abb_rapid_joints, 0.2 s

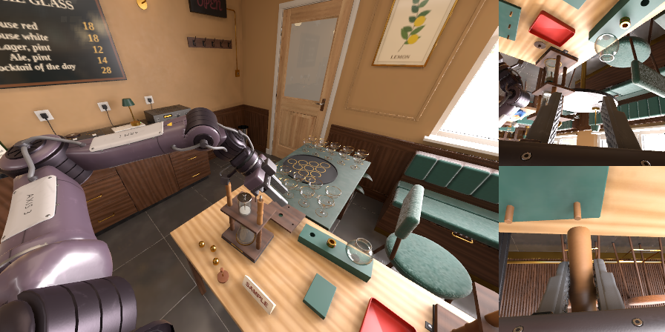R joints 89 53 -139 92 -78 24 -60, 230 -380 93, -71 0 -71, 0 -100 0, 23. L joints 126 71 -110 119 -50 29 84, 479 141 442, 24 -66 -71, 94 34 0, 40. Torso joints 777. Base. Head 30 33. Camera 132 45 768, 72 42 -55, 51 -86 0
T_ROB_R: MoveAbsJ [89.2,53.5,-139.1,92.1,-77.6,24.2,-59.7], vmax, fine, tool0;
T_ROB_R: g_MoveTo 23.1;
T_ROB_L: MoveAbsJ [125.8,70.8,-109.8,119.0,-49.8,28.9,84.4], vmax, fine, tool0;
T_ROB_L: g_MoveTo 40.1;
Set_torso [776.9];
Set_base [0.0,0.0,0.0];
Set_head [30.4,32.9];

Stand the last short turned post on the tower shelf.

T_ROB_R: MoveAbsJ [90.6,54.4,-139.0,93.5,-79.0,24.1,-59.7], vmax, fine, tool0;
T_ROB_R: g_MoveTo 0.0;
Set_base [0.0,0.1,0.0];
Set_head [30.4,33.0];
